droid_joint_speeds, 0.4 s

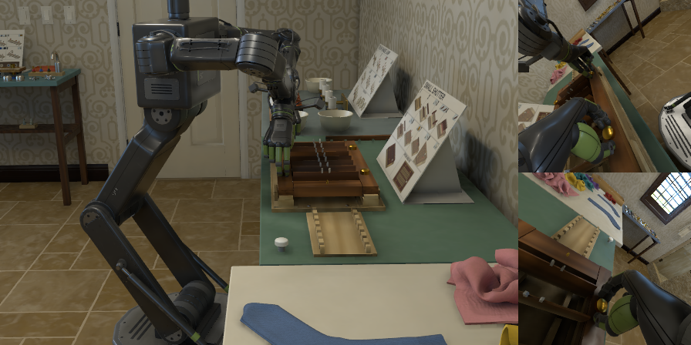R joints 95 20 -120 113 -98 100 -1, 376 -157 66, 1 -1 -100, 8 -100 1, 27, tips 15 26 124, 24 67 125, 6 68 125, -10 40 66, -21 39 59. L joints 81 56 -108 133 60 -38 13, 311 90 67, 0 -2 -100, -29 96 -2, 27, tips 15 -26 124, 24 -68 126, 7 -67 125, -10 -40 66, -21 -40 59. Torso joints 434. Base. Camera 766 -1799 588, -26 92 -30, 96 27 -2

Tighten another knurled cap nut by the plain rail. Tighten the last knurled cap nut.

[0.00, 0.00, 0.00, 0.00, 0.00, 0.00, 0.00, 0.82, 0.000, 0.014, 0.000, 0.000, -0.012, 0.000, 0.000, -0.015, 0.000, 0.000, 0.000, 0.000, 0.000, 0.000, 0.000, 0.00, 0.00, 0.00, 0.00, 0.00, 0.00, 0.00, 0.82, 0.000, -0.012, 0.000, 0.000, 0.015, 0.000, 0.000, 0.010, 0.000, 0.000, 0.000, 0.000, 0.000, 0.000, 0.000, 0.000, 0.000, 0.000, 0.000]
